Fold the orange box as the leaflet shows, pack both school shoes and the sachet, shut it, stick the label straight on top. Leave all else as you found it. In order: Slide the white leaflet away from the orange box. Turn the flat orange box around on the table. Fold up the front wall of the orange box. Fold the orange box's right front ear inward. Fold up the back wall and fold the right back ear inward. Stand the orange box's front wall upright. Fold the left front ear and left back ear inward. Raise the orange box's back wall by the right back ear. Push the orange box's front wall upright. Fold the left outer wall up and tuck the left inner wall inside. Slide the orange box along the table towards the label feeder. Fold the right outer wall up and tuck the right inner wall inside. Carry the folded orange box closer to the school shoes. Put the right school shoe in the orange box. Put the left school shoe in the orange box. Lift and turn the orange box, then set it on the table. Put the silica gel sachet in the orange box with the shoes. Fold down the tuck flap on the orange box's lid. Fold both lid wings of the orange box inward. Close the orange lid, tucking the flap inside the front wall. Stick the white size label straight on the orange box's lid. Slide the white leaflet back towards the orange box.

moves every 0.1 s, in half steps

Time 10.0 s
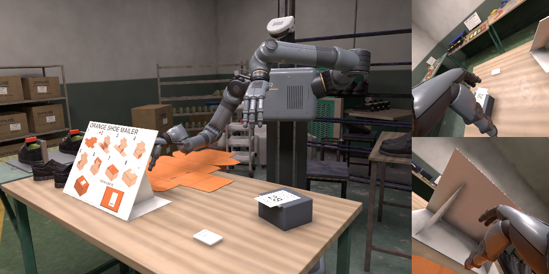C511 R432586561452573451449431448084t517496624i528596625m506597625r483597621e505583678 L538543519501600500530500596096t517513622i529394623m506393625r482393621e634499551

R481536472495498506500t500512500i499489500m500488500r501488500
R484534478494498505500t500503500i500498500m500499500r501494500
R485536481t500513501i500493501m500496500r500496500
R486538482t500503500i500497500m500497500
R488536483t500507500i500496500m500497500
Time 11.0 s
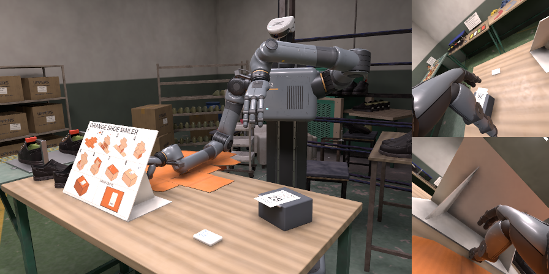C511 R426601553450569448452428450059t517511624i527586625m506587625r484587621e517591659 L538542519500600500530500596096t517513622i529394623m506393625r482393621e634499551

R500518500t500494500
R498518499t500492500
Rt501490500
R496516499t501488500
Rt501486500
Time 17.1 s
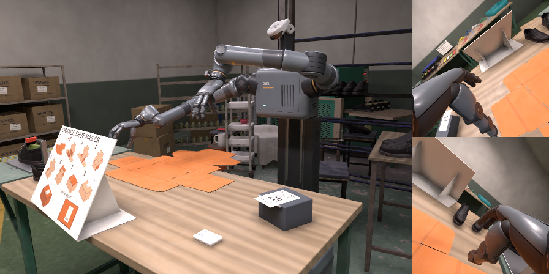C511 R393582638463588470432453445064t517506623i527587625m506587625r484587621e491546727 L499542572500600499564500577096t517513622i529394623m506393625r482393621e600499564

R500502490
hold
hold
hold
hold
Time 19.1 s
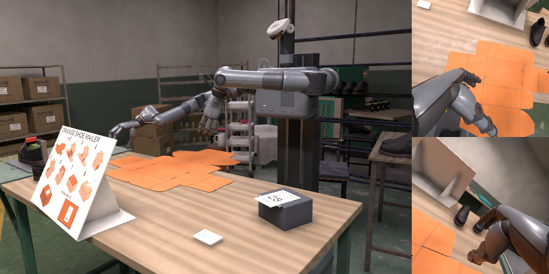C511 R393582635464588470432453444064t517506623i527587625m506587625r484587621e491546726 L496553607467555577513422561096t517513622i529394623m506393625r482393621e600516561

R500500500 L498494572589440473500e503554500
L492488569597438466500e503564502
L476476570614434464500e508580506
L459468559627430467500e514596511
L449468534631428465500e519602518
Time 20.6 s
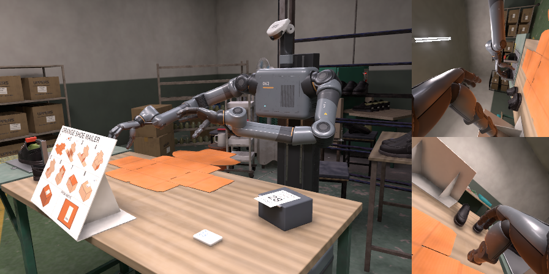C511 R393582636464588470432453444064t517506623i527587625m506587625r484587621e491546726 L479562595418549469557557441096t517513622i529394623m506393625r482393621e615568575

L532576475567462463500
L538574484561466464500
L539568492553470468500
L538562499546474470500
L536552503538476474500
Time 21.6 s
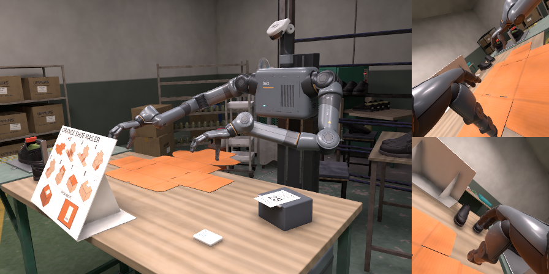C511 R393582636464588470432453444064t517506623i527587625m506587625r484587621e491546726 L496590595459591495590541510096t517513622i529394623m506393625r482393621e623579585

L502502501
L500500500500500500500
hold
Lm500501500r500501500
R494508488 L500504500t500495502i499506501m500506500r501506500
R482524474 L500512500t500489502i499511501m500512500r501511500
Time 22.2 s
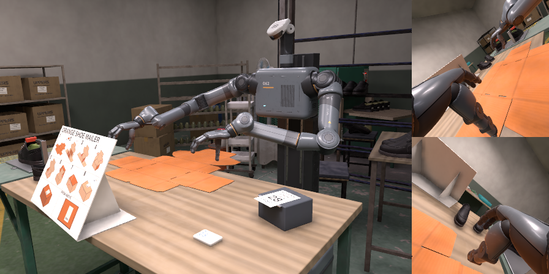C511 R392584634464588470432453444064t517506623i527587625m506587625r484587621e490547725 L496591595459591495591541510096t517510623i529398625m506397625r482397621e623579585

R475536468 L498518499i499512501m500512500r501512500
R475538468 L497520500t500489500i499512500m500512500r501512500
R476534472 L499520502t500490500i500505500m500505500r500505500
R481530475 L500520503t500497500i500504500m500505500r500505500
R485528481 L500518500t500499500i500500499m500501500r500503500
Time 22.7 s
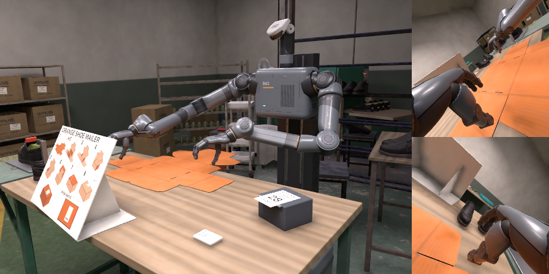C511 R385593626464588470432453444064t517506623i527587625m506587625r484587621e488552712 L495596595459591495591541510069t517496624i527411625m506410625r484411621e624581587

R487530485 L500518500t500494500i500504500m500502500r500503500
R489528489 L499520502t500499500i500502500m500502500
R493526492 L499520502t500496500i500504500
R498524496 L500520500t500489500i499507500m500505500
R498522499 L500520500t500500499i500499500m500501500
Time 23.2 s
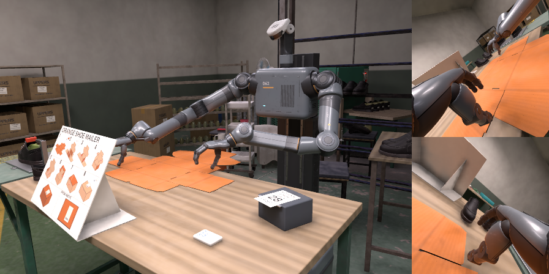C511 R383600624464588470431453445064t517506623i527587625m506587625r484587621e488555704 L495602595459591495591541510055t517488624i527418625m506414625r484413621e624582589

R501520498 L500520500
R500518500 L502520501t500506500
R500514503 L502516501
R502510501t499500500
R500510497 L498500499
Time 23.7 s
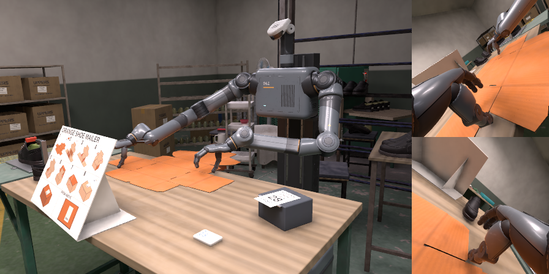C511 R383603624463588470431453445062t517508623i527587625m506587625r484587621e488556702 L496605595459591495590541510064t517494624i527413625m506413625r484413621e625583590

Rt499498500 L498500499500498500500
hold
hold
Rt500498501
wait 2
Rt500497500 L497502498
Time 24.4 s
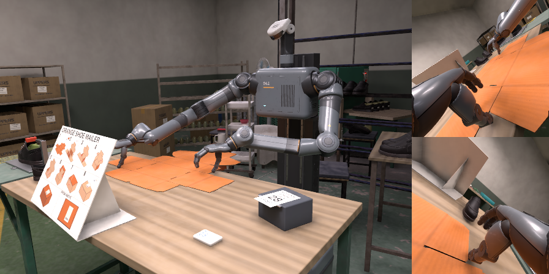C511 R383602624464588470431453445063t516508624i527587625m506587625r484587621e488556702 L496605595459591495590541511064t517493624i527413625m506413625r484413621e625583591

hold
hold
Rt501497500
R499510502 L497504500
Rt501496499 L497508500
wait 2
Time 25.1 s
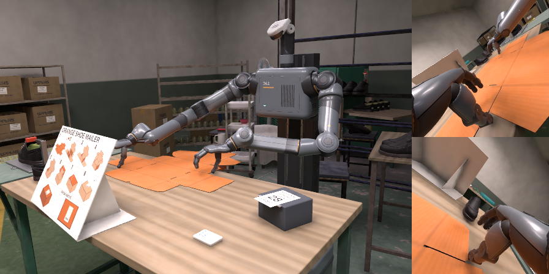C511 R383603624464588470431453445063t517507623i527587625m506587625r484587621e488556702 L495606595459591495590541511063t517493624i527413625m506413625r484413621e625583591

R499510502
Rt501496500
L496506499
R507508501500498500500t500495500 L487506500
R518508504t500495500 L480508497500498503500
R530506521500498500500 L482508478500494503500t500500499
R541506539501498498500 L490508454499492502500
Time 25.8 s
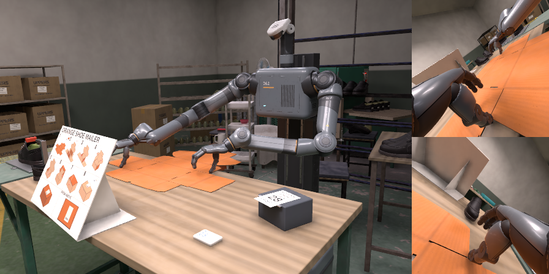C511 R387603626464588470432453443062t517508623i527587625m506587625r484587621e490558707 L492606594458591495590542513063t518493624i527413625m506413625r484413621e622583592

R550506556501496498500t500494500 L495508435499490502500
R559506564501494498500t501493500 L492506425500488503500
R566506564502492497500t501492500 L488506425499486504500t498500500
R567508560504492495500 L485506428498486503500t498501501
R571508552504492495500 L483508431498488503500e483492492
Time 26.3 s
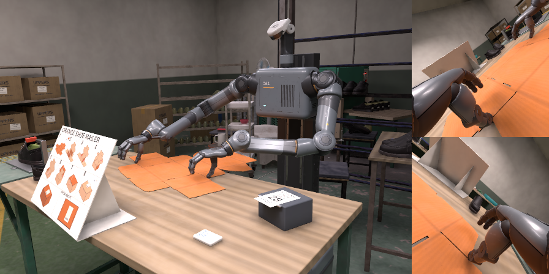C511 R403603641467589470435455439064t517506624i527587625m506587625r484587621e498556731 L490606576458590490587543522063t518493623i527413625m506413625r484413621e620581589

R574508548504492495500 L479508436498488503500t498501501e479492494
R578508543505490494500 L477508439498488503500
R580508537505490494500 L474514439498488503500t494496500
R581508530505490494500t503494500 L466518436496490505500t493489501
R579510526505490494500 L462520435494490505500t490481501
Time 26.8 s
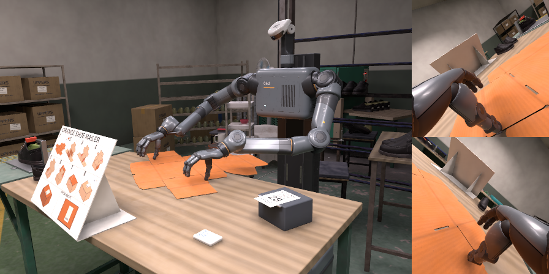C511 R425603653473592471439460432066t517505624i527587625m506587625r484587621e508549749 L485604564458590487584544532084t529514621i527413625m506413625r484413621e613578588

R578508520505488494500 L455520434492492507500t487472502
R577506515505488494500t500498500 L449520435491494508500t482465504
R492510491501500498500t500501500 L492512491501500498500t480456505i500496500m500495500r500495500
Rt499504500 L496510495500502500500t479457509i501490500m500490500r499491500
Rt498505500 Lt494495500
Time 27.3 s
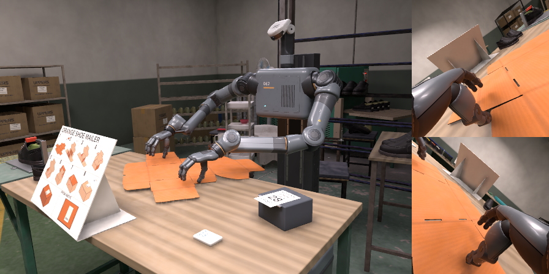C511 R433603654476593471441462428069t518502624i527587625m506587625r484587621e512545754 L481606560464592489585538538061t514486623i528409625m506409625r483408621e607576588

Rt499506500 Lt500512501
Rt499506500 L504498505t502516500
Lt503516499
Lt504514498
Lt504511498i500501500m500501500
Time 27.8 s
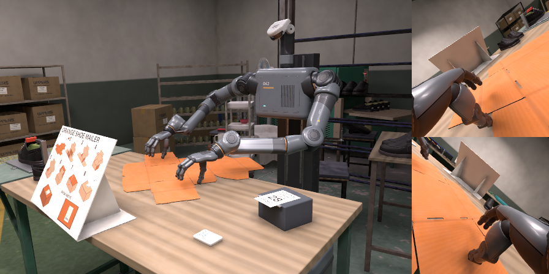C511 R433604655476593471441463428063t517507623i527587625m506587625r484587621e512545754 L480605559461591487584541536077t514497624i528403625m506404625r483404621e607576589

R496490499 L502500501499500502500t503501499i499506500m500505500r500505500e506498492
R491470498499502502500 L502488501499502504500t502498500e512492479
R465468490498506503500t500499500 L502480501494506511500t501495500i499505500m500505500r500505500e518496481
R425484479496510505500 L504480501491510518500t500495500i500505500m500505500r500505500
R398498471494512505500 L506490499488512521500i500503500m500501500
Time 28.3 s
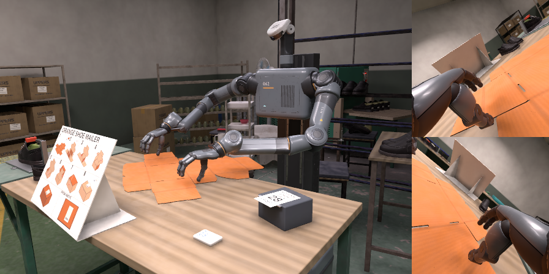C511 R425599653473592471439461431063t516508623i527587625m506587625r484587621e508545751 L481602560454588486582548531068t517495624i527411625m506410625r484410621e611576586

R392506469494512505500 L504494498490512523500t500488500i499508500m500504500r500503500
R420510476496510505500 L503500500491510518500t500497500i500502500m500501500
R461510485498506503500 L503506500494506511500t500502500i500499500m500502500
R492520494 L502514501498504506500i500497500
R504534498 L502524501
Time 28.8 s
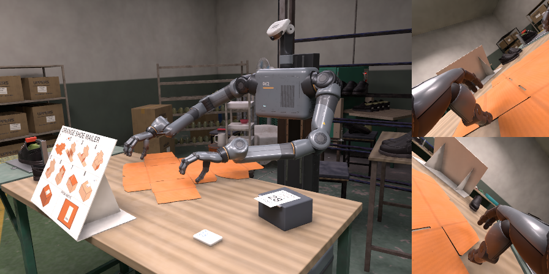C511 R407601648469590470435456437063t516507623i527587625m506587625r484587621e501552739 L481602560442580484577561521063t517492624i527413625m506413625r484413621e614580589

R504532498 L500522500
R501516498t501498500 L500512500
R500516500 Lt500502500
hold
Rt502495501 Lt500504500
R504516495 L492508501t500505500
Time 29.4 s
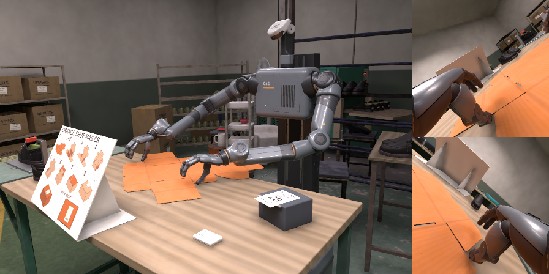C511 R408604648468590470435456437061t516510623i527587625m506587625r484587621e501554738 L482604560441579484577561520061t517490624i527413625m506413625r484413621e614581591

R512516491500498500500t502494500 L482506506t500506500
R528516499500496497500t504493500 L476506502
R545516517501494496500t504492500 L475508490500496500500t501505500
R560512534502494497500t504489500 L475508483500494500500t501505500
R568510540502494497500t504488500 L474510482
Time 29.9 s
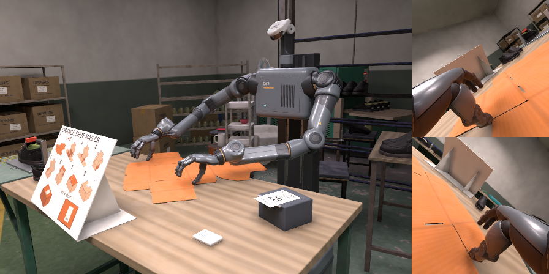C511 R417604650471591470438458434059t516512624i527587625m506587625r484587621e505552744 L477604559442580483576561522064t516493624i527413625m506413625r484413621e609579593

R567510537504492495500t504487499 L472510481500496500500
R567510532504492495500t503488499 L472510484500496500500
R568512527504492495500t502489499 L473510486499496502500t501503500
R572518525504492495500t501490499 L475510490
R571520522504490495500t500491499 L475512493500498500500
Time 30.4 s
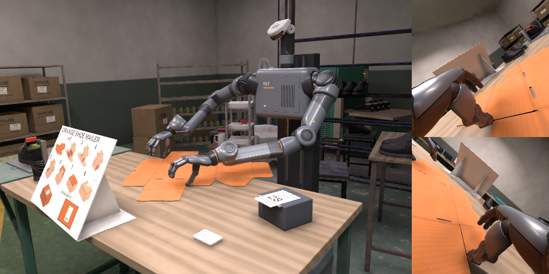C511 R436605658476593471442462428065t518506623i527587625m506587625r484587621e515546756 L470603556442579482576561523064t517494624i527413625m506413625r484413621e600576595

R572518521504490495500 L475512496
R573514516504490495500 L474512498
R571506512502488497500t500497500 L477512500
R571502510502488497500t499504501 L479510501499502502500e473484512
R571502507504488498500t499507501 L480510502e474484510
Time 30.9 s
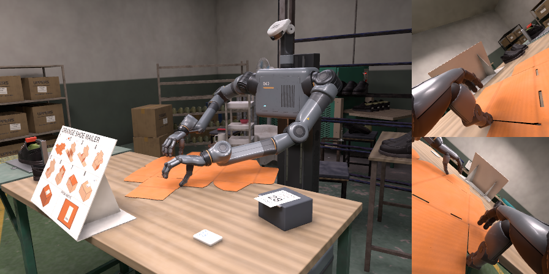C511 R456607663481594472448467421071t518499623i527587625m506587625r484587621e525540764 L464604556442580482576561523064t517493624i527413625m506413625r484413621e593571597

R552502502504492498500t499507501 L484512501
R523502500t500505500
R503504500500498497500t500504500
R497504498t500504500
L500510497
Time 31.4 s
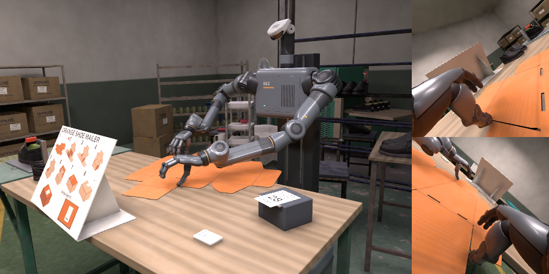C511 R464607664484595473451468419065t516506624i527587625m506587625r484587621e528537766 L462604556442580482576561522063t516493623i527413625m506413625r484413621e590569597

R496482505t501503500 L502492494
R498452516500502500500 L507462491t503505500
R495442514502504501500 L515444497500502503500t501503500
R486448499499504502500t500499500 L529452508500508500500t499498500
R462460468496504502500 L547468534501516496500t499497500e568486419
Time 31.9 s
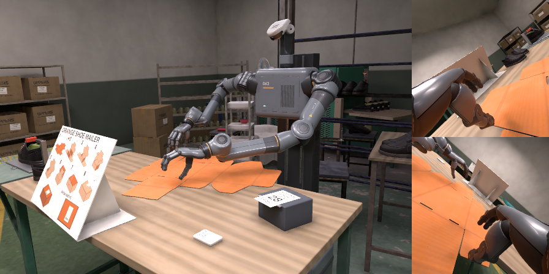C511 R463598666483595473450468419062t517508624i527587625m506587625r484587621e528528768 L464596556442579483576561521067t518497624i527413625m506413625r484413621e598569587

R432470434495502504500t500498500 L566478569501522493500t499497500e587484418
R419476409495502504500e407518443 L578488591501524493500
R421480400495502504500 L578492601501522493500
R425484401 L576492607501522493500
R433490400496502502500 L569492610499520494500
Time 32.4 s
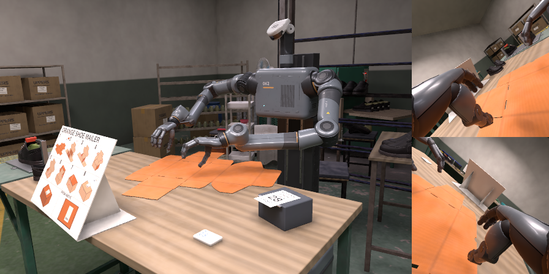C511 R442590643480593469449464422064t517507624i527587625m506587625r484587621e505532753 L485591580444583494583556505064t517494624i527413625m506413625r484413621e620567572

R439494397495502504500e442558422 L561494608499520494500
R448498388495502504500e455584412 L553498615501522493500
R457502370495502504500 L546502632501522493500
R463508352495502504500 L540506650501522493500e490512513
R468512339496500505500 L536512662501522493500e476520524
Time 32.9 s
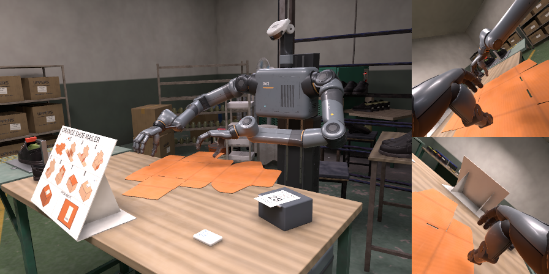C511 R427589612477591466448459425064t517507624i527587625m506587625r484587621e492550726 L499591615449586504585551489064t517494624i527413625m506413625r484413621e625569573

R475516331496500505500 L532518667501524493500e465528536
R480516340495502506500 L528520659499524494500e460528542
R485520359495502506500 L523522640501522496500e459520539
R491522391495502504500 L515524608502522494500e462508526
R498526428495500504500 L509530573501520493500
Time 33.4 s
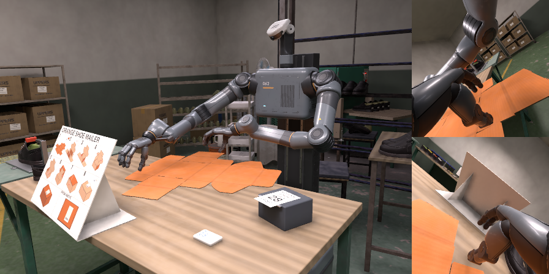C511 R420593574473589463448454428064t517507624i527587625m506587625r484587621e491560686 L506597654456589514584546471064t517494624i527413625m506413625r484413621e615575582

R503536464 L504538534500514497500
R503544490 L501542508500506500500
R501544498 L500542500
R506536499 L497534500
R512520501 L490518497500498500500
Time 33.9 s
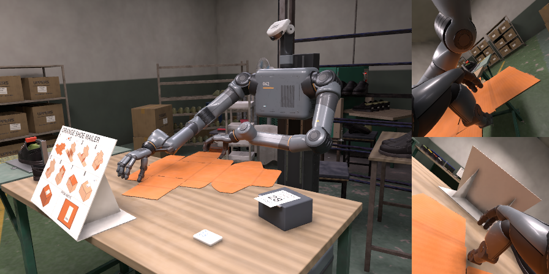C511 R420603569472588461448452429064t517507623i527587625m506587625r484587621e495563678 L506607659458589517583545466064t517494624i527413625m506413625r484413621e615578586

R515510507 L486504492
R515508514 L492500481500498500500
R508506522t501495500 L511500470
R497506530 L540500452
R491506538500502500500t500493500 L559502440
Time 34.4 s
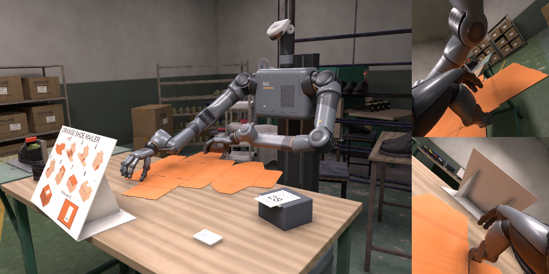C511 R422603573472588461449452429059t518511624i527587625m506587625r484587621e496566684 L509608653458589516583545467064t518494624i527413625m506413625r484413621e619577583

R490506543t499492500 L560502435e570476453
R492508542t499491500 L553502435500498500500
R496508545t498491500 L549502434
R500510546t498490500 L547502433501496498500
R503510548t498490499 L544502430500494500500t498499500
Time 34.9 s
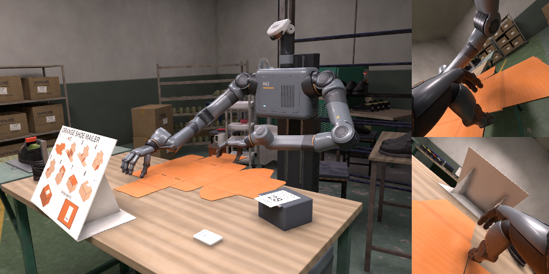C511 R420603584472588461448452429061t517510624i527587625m506587625r484587621e495566694 L524608635458589516584545469064t518494624i527413625m506413625r484413621e639571573

R506510551t498489499 L541502428498492499500
R509512550504498498500 L535500426498490499500
R512512550t499489499 L532502423500490500500
R516512551502498497500t499489499 L529502424500488500500
R524512551502498497500t500488499 L526502424500486500500t499498500
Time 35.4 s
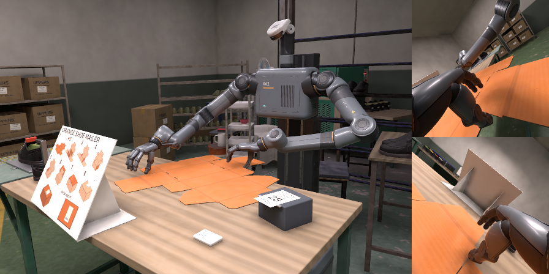C511 R423603596473588462449453428062t516509624i527587625m506587625r484587621e495565708 L534608615457589512586545477065t516494624i527413625m506413625r484413621e656564570

R526512551504496498500 L523500424500486500500
R530514549505496496500 L520500422500484500500
R535514550504496495500t501488498 L517500419500484500500t500498500
R540516549504494495500 L514498420498484499500
R544516547504492498500 L513494421498482499500
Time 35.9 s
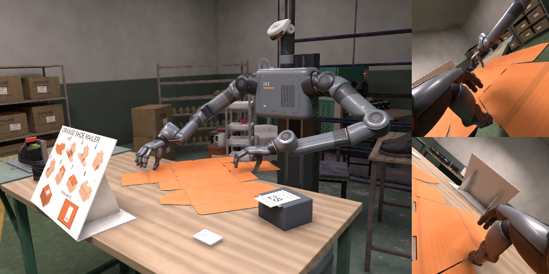C511 R432604609476590464451457424064t516506623i527587625m506587625r484587621e497562723 L540608594456589505589545489064t516494624i527413625m506413625r484413621e667558571

R550516546504492498500 L510492419500482500500
R556516546504492495500 L507496419500482500500
R560516544504492495500t502490499e517474553 L504500420500482500500t501498500
R565516540505490496500e519474550 L501504420500480500500
R571516540505488496500t503491499 L497506419500480500500
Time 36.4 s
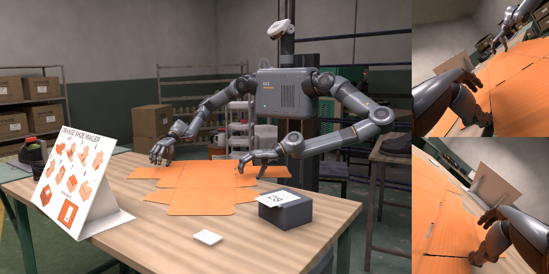C511 R447604620480592466457461419065t515506623i527587625m506587625r484587621e501555737 L542607572455589499589545505065t520494624i527413625m506413625r484413621e671556572

R576516536504488495500t504493500 L492506415498482499500e489498491
R579516529504486495500t505495500 L486510408496484499500t492493500
R581518520505486494500t507497500 L477512399493484499500t485489501
R584518512505486494500t511499500 L473514395492486501500t475483502
R588520505505486494500t513501501 L469512393488488503500t465476503
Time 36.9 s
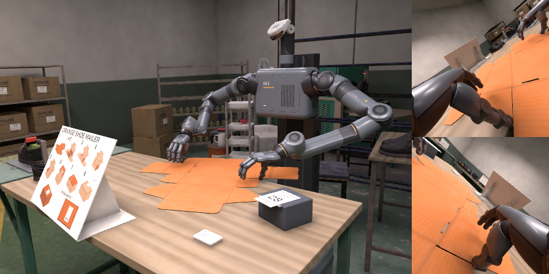C511 R466605631485594469468465412069t505501621i527587625m506587625r484587621e506546748 L541606557459591496589541522086t553516616i527413625m506413625r484413621e667553568

R578522497502488494500t519502501 L469510400485490506500t457466506
R475504486500502500500t511500501 L495510491503500500500t446466509i501494500m500494500r499494500 B500500500
Rt506501500 Lt439461513
R469504491t503502500 L485508493t449462507
R492510497500502500500t495507500 Lt459463502
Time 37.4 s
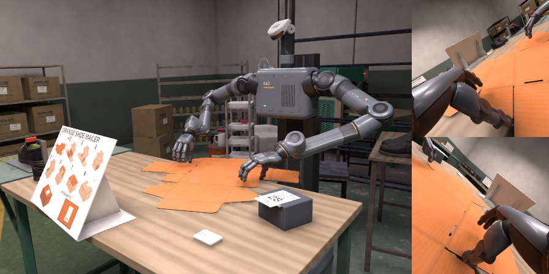C511 R470605630487594469469466411069t528502622i527587625m506587625r484587621e506545749 L542607557462592502589536527088t548513619i528408625m506407625r483407621e667551567

Rt493506501 Lt462462502
Rt492506501 Lt463463501
R491510488t493507500 L483510466t465482505i500504500m500503500r500503500
Rt495508500 L492504478485502506500t468491504i499505500m500505500r500505500
Rt494509500 L500494487t470494504i500505500m500505500
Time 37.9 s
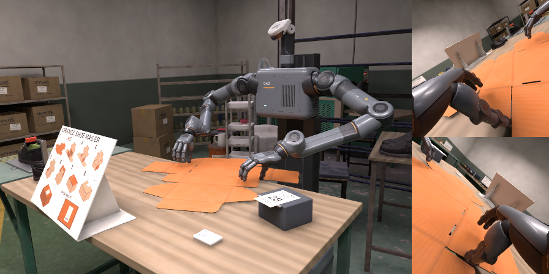C511 R470605631487594469468466411067t523503623i527587625m506587625r484587621e506546749 L542606558462592501589537527086t543513620i527411625m506410625r484409621e668551567

R493510489 L507480485t474488504i500501500m500499500r500505500
Rt493510500 L502466484t482476506i500505501m500501500
R493508492499498502500t492511500 L496478495t493467503i499512500m500506500r500501500
Rt491513500 L496494502t499469499i499515499m500509499
Rt491514500 Lt499510498i500496500m500501500r500499500
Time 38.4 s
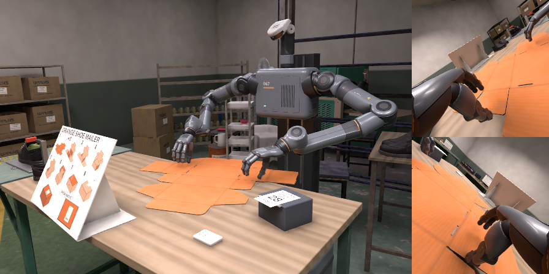C511 R470605629488595470468468411069t520502623i527587625m506587625r484587621e506545749 L543601557460591497588540525045t518482625i526423625m506416624r484414621e670549567

Rt491515500 Lt499515498i501490500m500496500
R491508498t491516500 L496502499t499508499i501494500m500499501r500504500
Lt500498499i500500499m500501500r500503500
R490498497t492517499e501496498 L496492499t500500499i500498500m500499500r500499500e498486496
R490480497t493517499e501478498 L496476499e500468497
